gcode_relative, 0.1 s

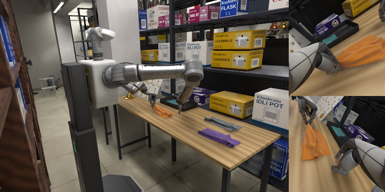R 612 -147 61, -7 17 -98, 70 71 7, 17, tips 15 28 134, 16 74 135, 7 48 80, -11 44 72. L 553 132 55, 0 -10 -100, -100 1 0, 0, tips 17 -42 135, 18 -57 136, 7 -48 68, -11 -47 60. Base. Camera -339 -1153 597, 51 81 -28, 84 -54 -6

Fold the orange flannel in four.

T1 G91 G1 X-4.8 Y4.9 Z0.0 A-0.4 B0.3 C-3.7 S16.6
T2 G91 G1 X0.0 Y0.0 Z0.0 A0.0 B0.0 C0.0 S0.5
